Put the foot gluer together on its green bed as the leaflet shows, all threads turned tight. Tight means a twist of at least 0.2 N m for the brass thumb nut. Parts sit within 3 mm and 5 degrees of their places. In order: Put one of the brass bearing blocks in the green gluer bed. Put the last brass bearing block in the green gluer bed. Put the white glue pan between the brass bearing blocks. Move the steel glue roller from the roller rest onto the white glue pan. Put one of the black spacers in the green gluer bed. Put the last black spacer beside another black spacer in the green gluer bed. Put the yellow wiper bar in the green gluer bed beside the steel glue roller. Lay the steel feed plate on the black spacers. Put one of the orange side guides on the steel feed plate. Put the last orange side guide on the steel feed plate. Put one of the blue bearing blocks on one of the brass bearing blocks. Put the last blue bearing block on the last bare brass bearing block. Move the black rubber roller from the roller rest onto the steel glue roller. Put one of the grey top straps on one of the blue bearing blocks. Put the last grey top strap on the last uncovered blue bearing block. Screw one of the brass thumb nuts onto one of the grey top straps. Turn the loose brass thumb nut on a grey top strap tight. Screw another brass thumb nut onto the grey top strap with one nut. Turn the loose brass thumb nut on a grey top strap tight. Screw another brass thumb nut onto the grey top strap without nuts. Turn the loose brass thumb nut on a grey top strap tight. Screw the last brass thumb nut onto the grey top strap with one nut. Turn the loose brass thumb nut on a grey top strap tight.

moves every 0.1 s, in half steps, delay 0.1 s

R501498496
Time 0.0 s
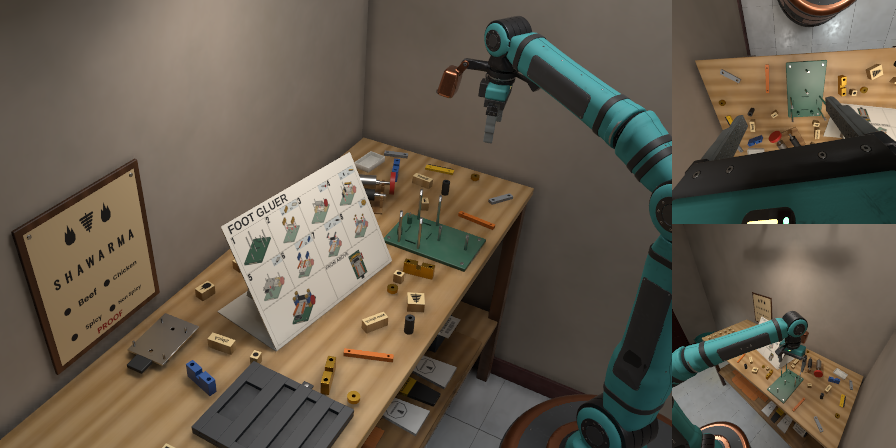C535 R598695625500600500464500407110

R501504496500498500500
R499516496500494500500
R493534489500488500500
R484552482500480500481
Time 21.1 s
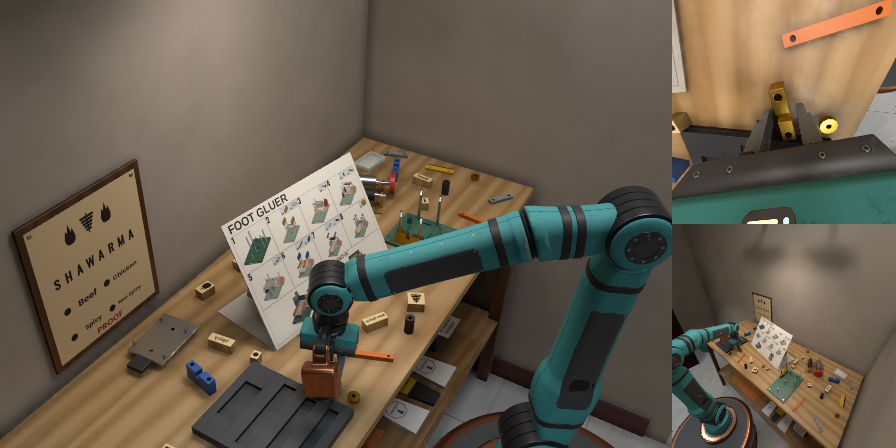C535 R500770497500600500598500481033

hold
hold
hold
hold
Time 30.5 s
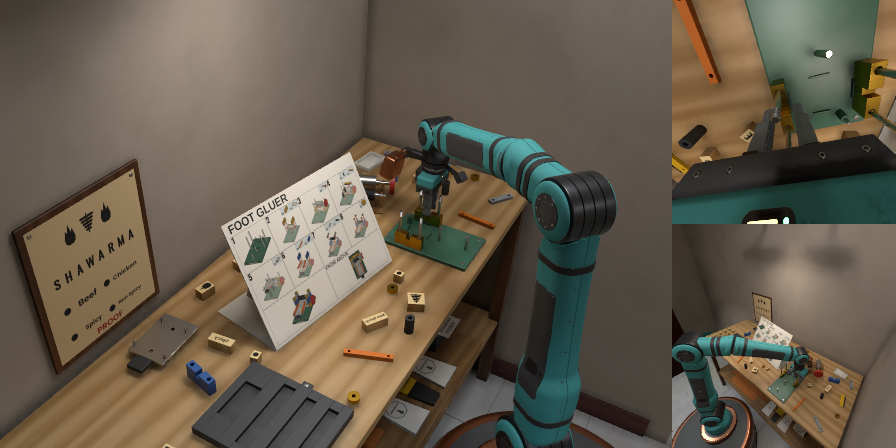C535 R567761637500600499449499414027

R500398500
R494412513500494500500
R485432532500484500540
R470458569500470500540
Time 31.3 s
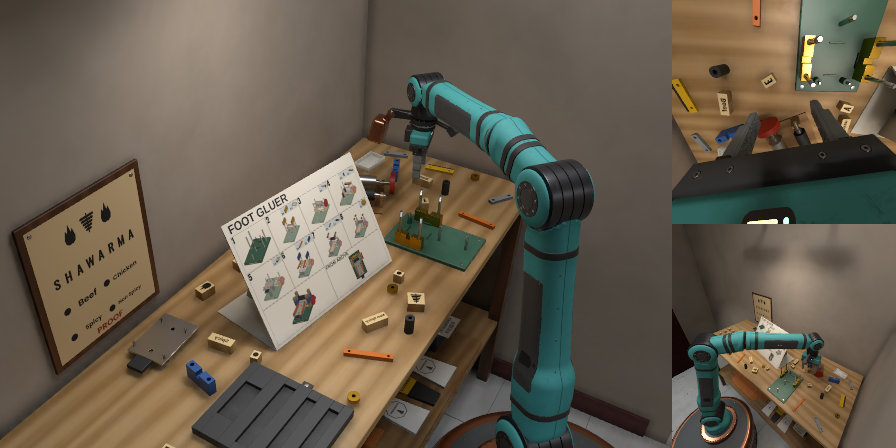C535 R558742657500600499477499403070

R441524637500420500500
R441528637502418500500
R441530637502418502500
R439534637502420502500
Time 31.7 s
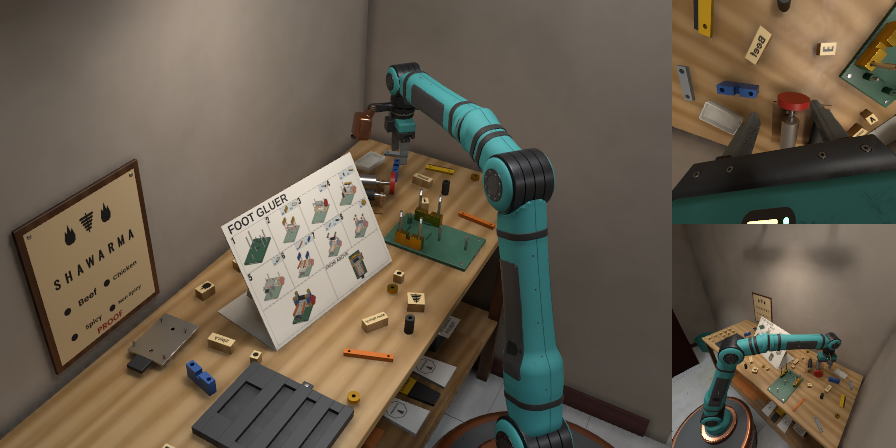C535 R547746682500600499527499404070

R441538635502424500500
R444544627502432500500
R450548614502442500500
R459550589502458500500
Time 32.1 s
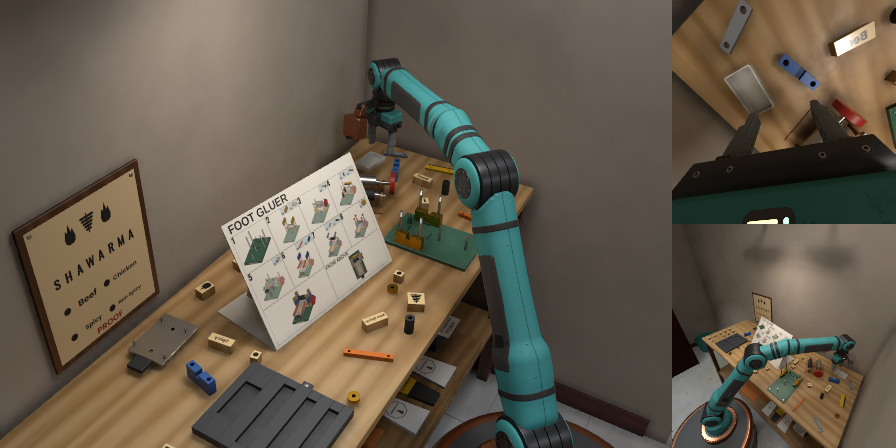C535 R536754706500600500567500426070

R471548563502470500500
R483538534502482500500
R494528517500490500500
R497516506500496500500
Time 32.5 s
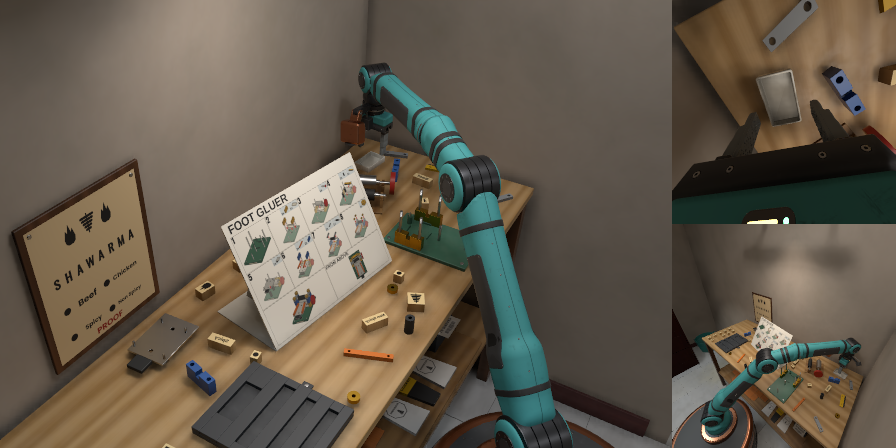C535 R531763718500600500580500439070

R500506500
hold
hold
hold
hold
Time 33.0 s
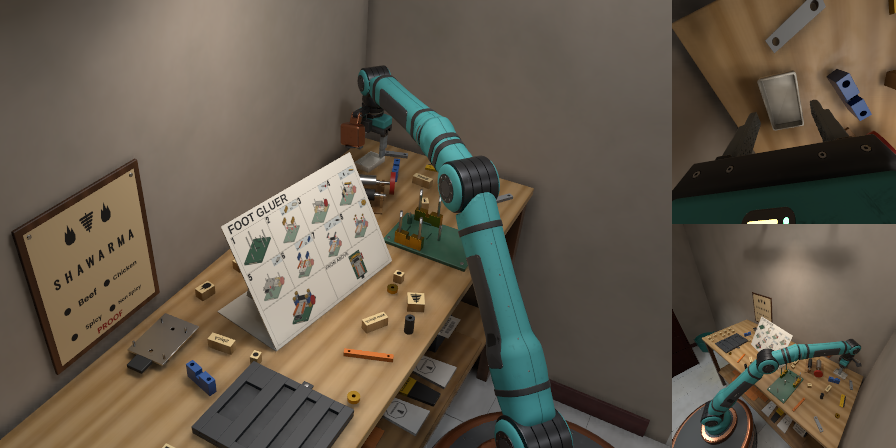C535 R531765718500600500580500440070

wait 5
R503494496
hold
hold
R500496498
hold
R500500498
R500516500
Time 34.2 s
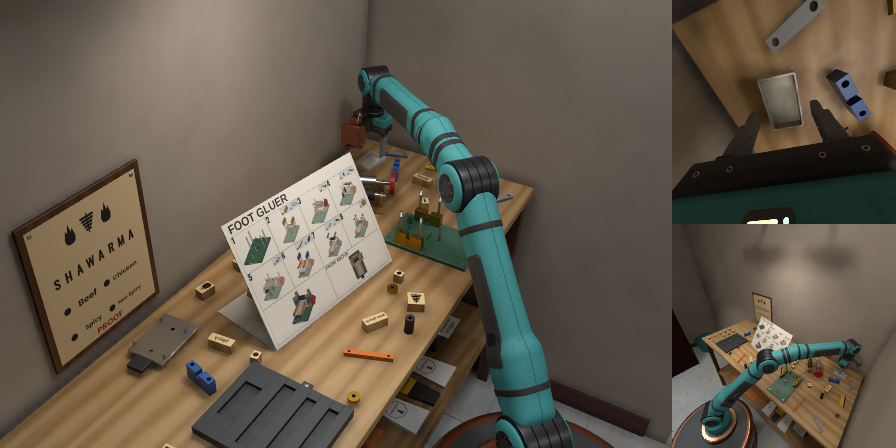C535 R531764718500600500580500440070

R500532500502502500500
R500540500
R500536500
R500520498
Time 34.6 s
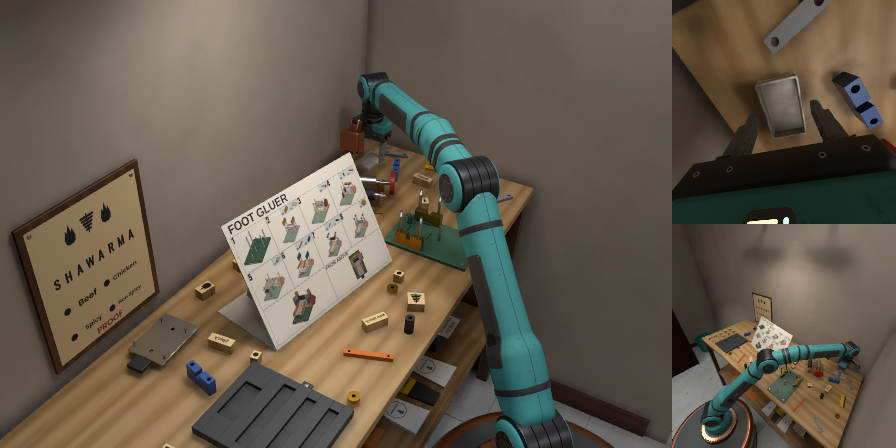C535 R531770719500600500580500440070

R500508498
hold
hold
R500496498500500500482
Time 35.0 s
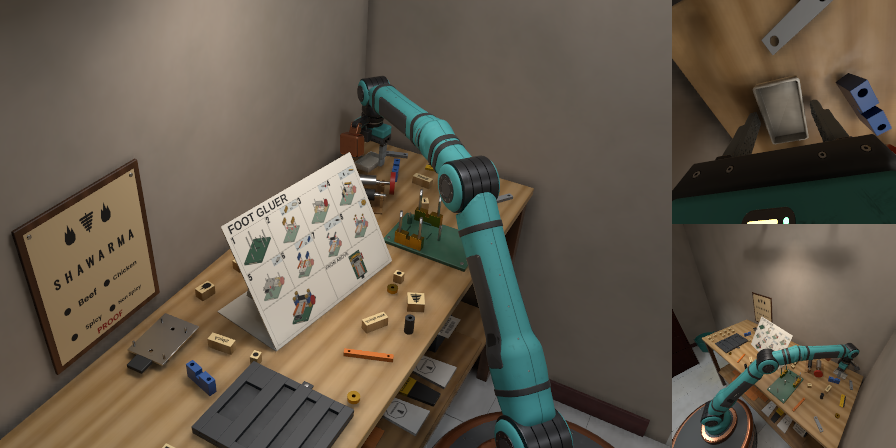C535 R531772719500600500580500440070

hold
hold
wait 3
R500484498
R500470498
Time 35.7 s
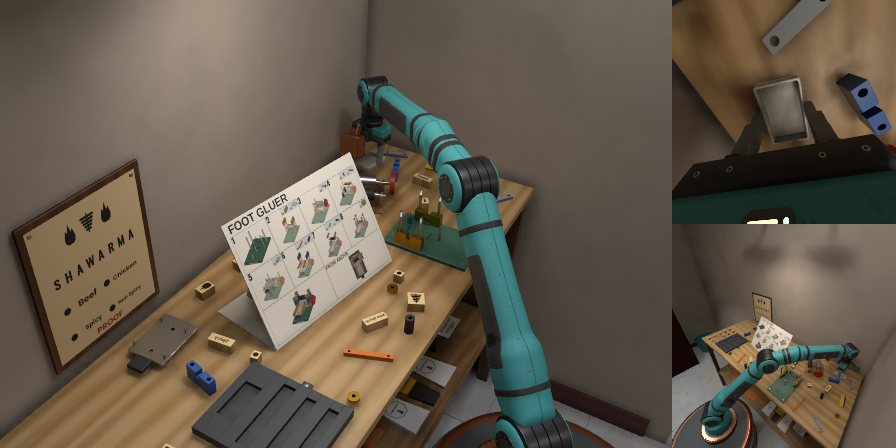C535 R531772719500600500580500440056

R501450496
R501434492
R508426473
R515424448500498500500
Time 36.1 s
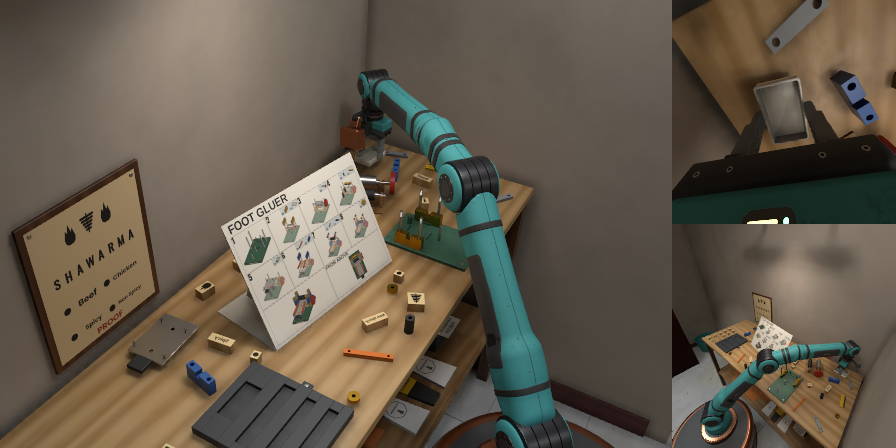C535 R531766719500600500580500440056

R527428411
R532434383500496500500
R539442364500496500500
R542452356500494500500
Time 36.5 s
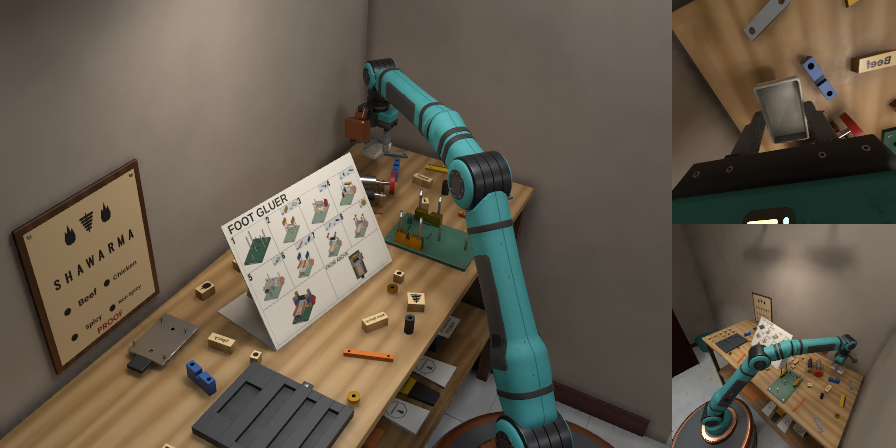C535 R535753705500600501580500441056

R542460354
R542464354498494500500
R543464352498494500500
R543466352498494500500
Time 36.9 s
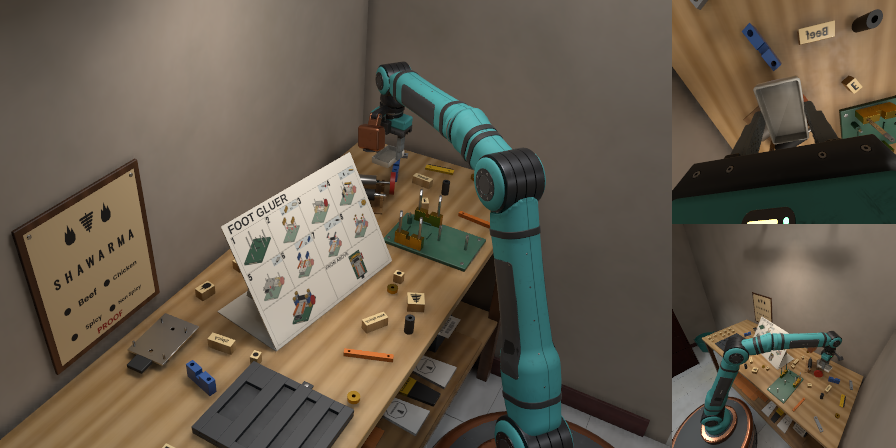C535 R542746680500600501582501443056

R543466352
R543470352498496500500
R543476352498496500500
R542484354500494500500
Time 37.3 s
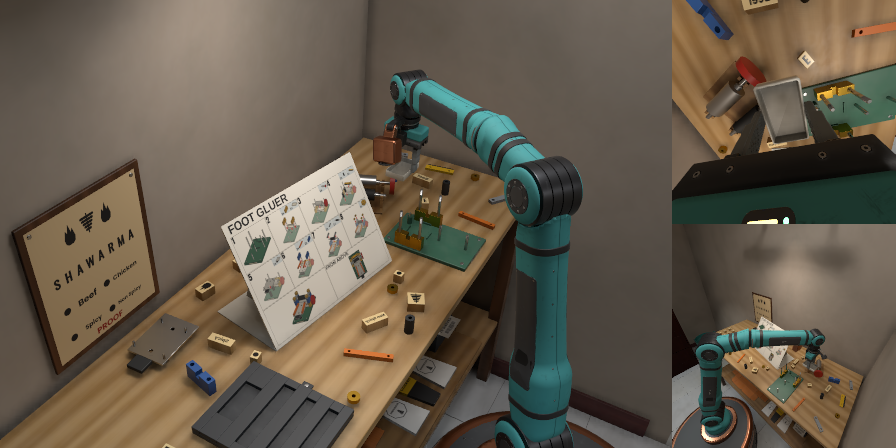C535 R550740653500600501584500446056

R539496368
R532510389
R521532424498498500500
R513552453
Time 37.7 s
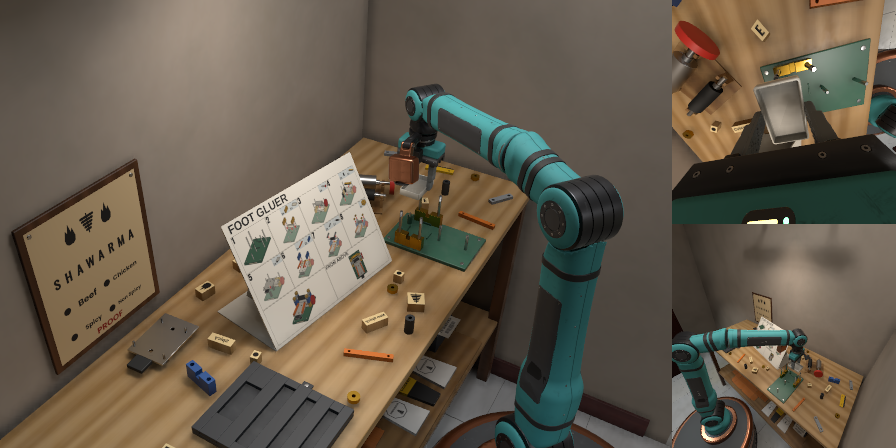C535 R557740630500600501586501448056

R507576477
R503592490
R503590496
R500574498
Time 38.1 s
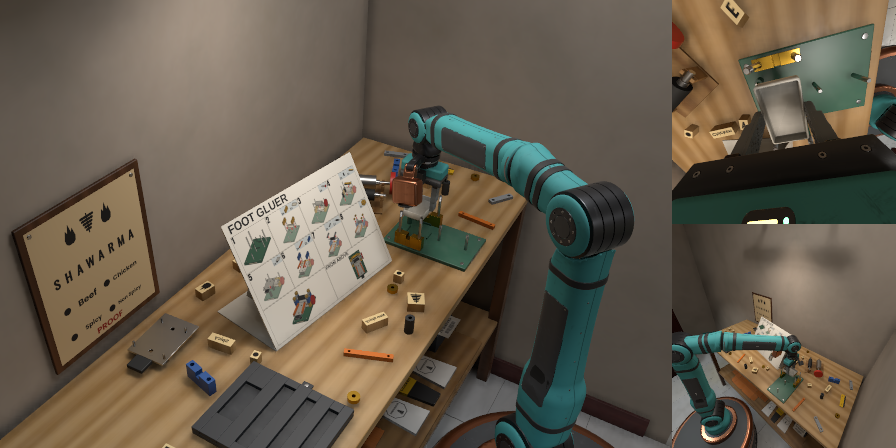C535 R559752624500600500586500449056

R500552498
R501536496
hold
R500506498
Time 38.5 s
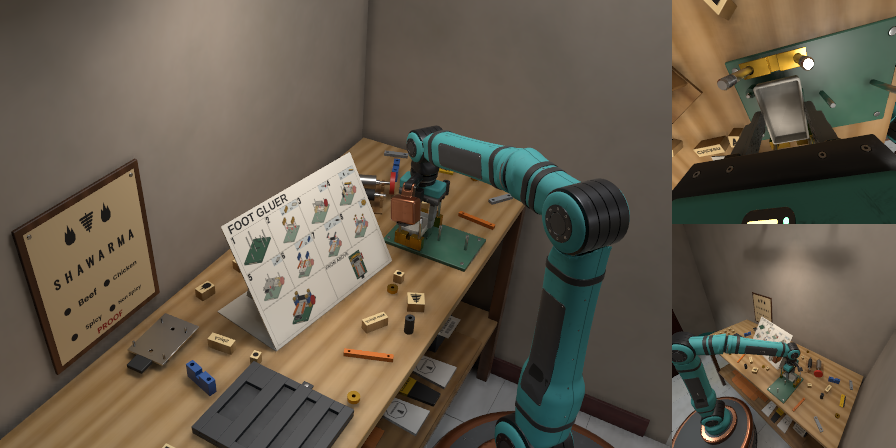C535 R559764624500600500586500449056

R500498498
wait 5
R500498498
R502500498
R502504498
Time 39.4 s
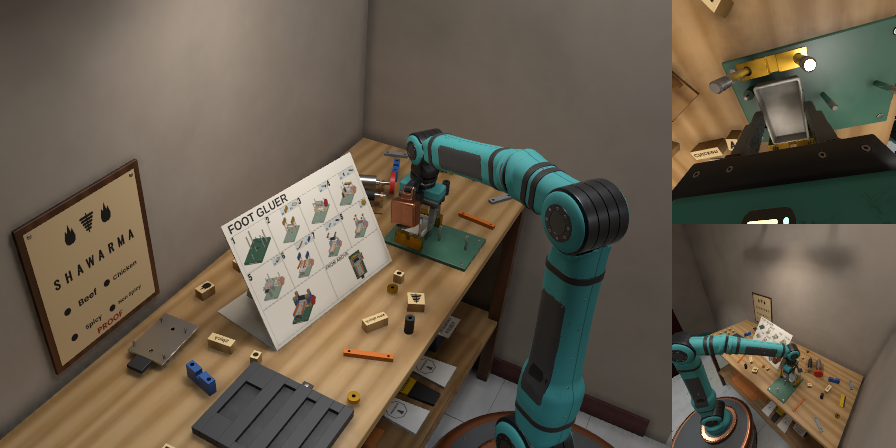C535 R559765624500600500586500449056

R504506499502500498500
R502506498
R502506498
R500508498
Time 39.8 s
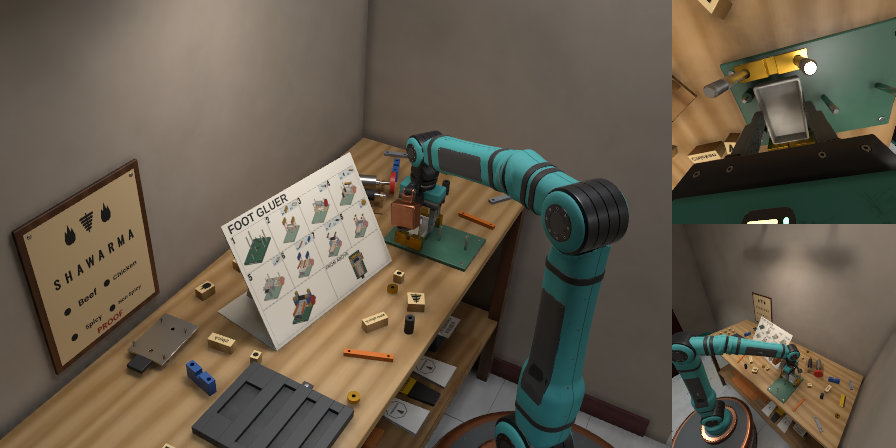C535 R559767624501600501586500449056

R500510498
R500510498
R502510498
R502508498
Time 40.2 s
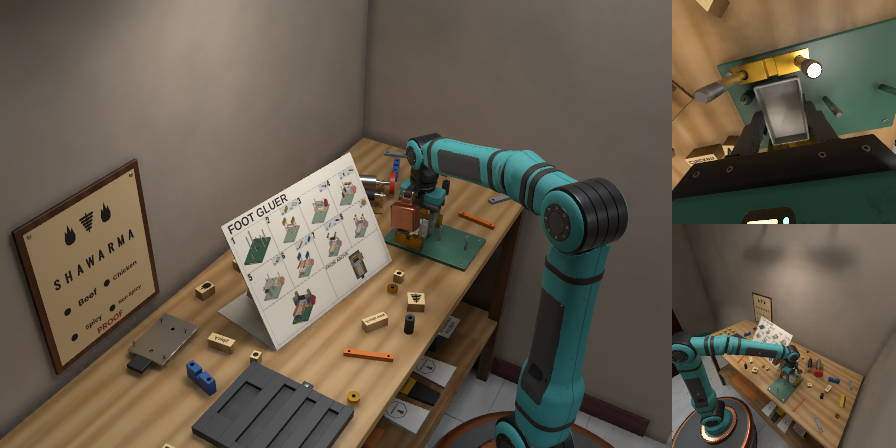C535 R559769624501600501586500449056

R500498498
R500496498
hold
hold
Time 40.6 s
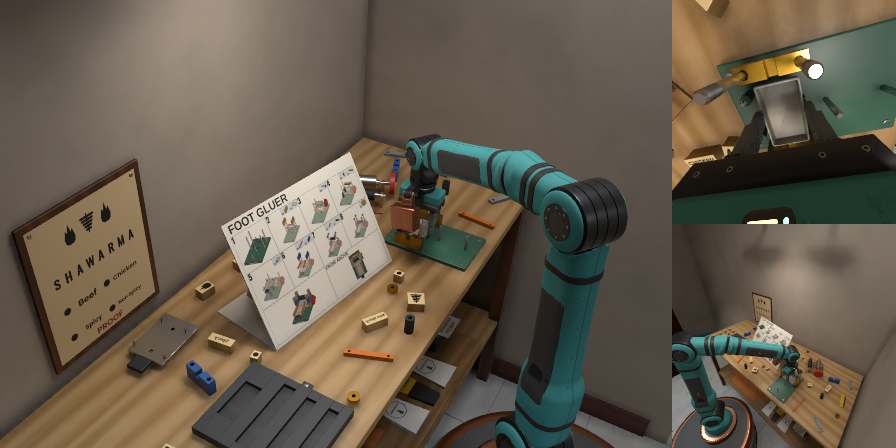C535 R559769624501600501586500449056

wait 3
R501496496
R501494496
hold
hold
R501500496
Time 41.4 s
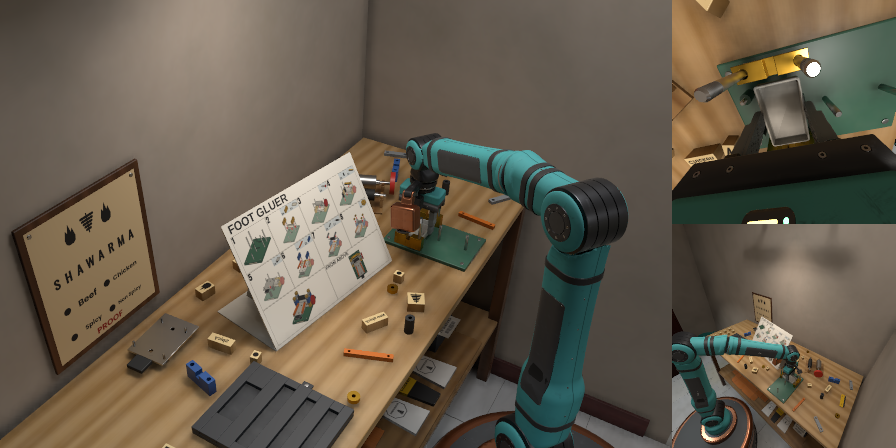C535 R559768624501600501586500449056

R501504496
R501506496
R502504498
R500498498
hold
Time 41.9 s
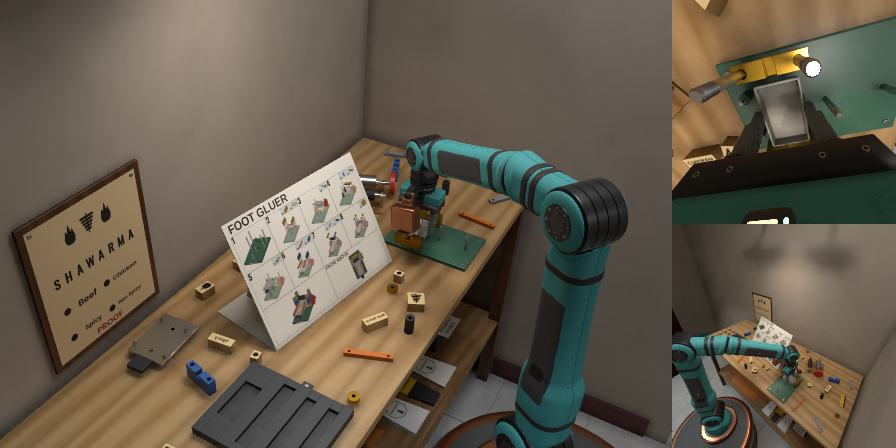C535 R559769624501600501586500449056

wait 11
R502498500505500497500
R503496505511500491500
R505494507514500490500
hold
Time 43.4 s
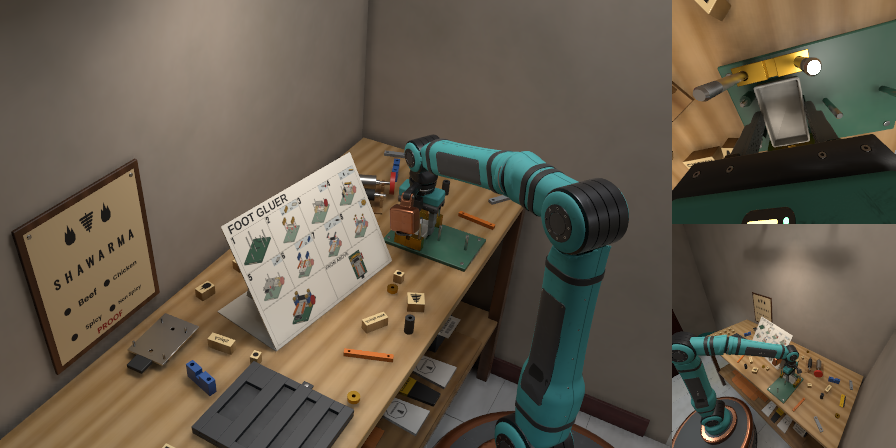C535 R559769624504600504586499449056

R502498500
R500502498
R500504498
R500506498
